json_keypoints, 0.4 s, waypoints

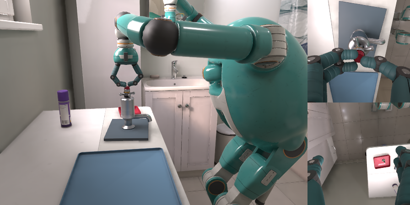R 274 -343 329, 0 0 -100, 0 100 0, 126, tips 0 -75 146, 12 74 147, -12 74 147. L 493 24 178, 1 0 -100, -100 -1 -1, 3, tips 0 11 128, 12 -9 129, -12 -9 129. Base. Camera 469 931 374, -8 -96 -28, -100 9 0
{"right": {"points": [274.0, -342.9, 449.4, 274.2, -416.0, 329.4, 274.4, -269.9, 329.4], "thumb": [0.0, -74.9, 145.6], "index": [11.5, 73.6, 146.7], "middle": [-11.5, 73.6, 146.7]}, "left": {"points": [492.0, 24.7, 297.5, 480.9, 24.1, 177.5, 504.3, 24.4, 177.6], "thumb": [0.0, 11.5, 127.6], "index": [11.5, -9.1, 129.0], "middle": [-11.5, -8.8, 129.0]}, "base": [0.0, 0.0, 0.000]}

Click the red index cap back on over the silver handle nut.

{"right": {"points": [274.9, -343.0, 449.1, 274.9, -416.1, 329.1, 275.1, -270.0, 329.0]}, "left": {"points": [492.2, 24.5, 284.3, 482.2, 24.3, 164.4, 502.2, 24.5, 164.3], "thumb": [0.0, 8.1, 127.3], "index": [11.5, -6.8, 128.7], "middle": [-11.5, -6.3, 128.7]}}
